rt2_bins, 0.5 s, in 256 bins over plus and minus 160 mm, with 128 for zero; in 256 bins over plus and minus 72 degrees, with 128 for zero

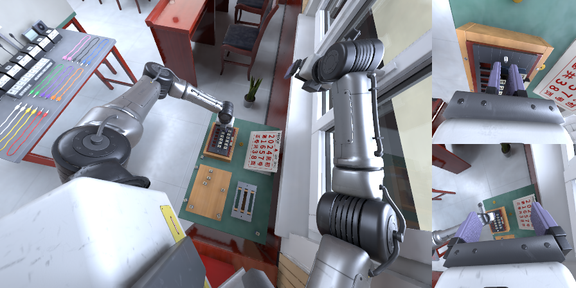R 633 205 518, 35 45 -82, 57 -80 -19, 94. L 457 368 105, 1 -1 -100, 67 -75 1, 16. Base. Head 57 68. Camera 191 48 875, 20 31 -93, 84 -54 0

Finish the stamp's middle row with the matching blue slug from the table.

0 128 128 128 128 128 128 0 128 128 130 128 128 128 236 128 128 128 128 128
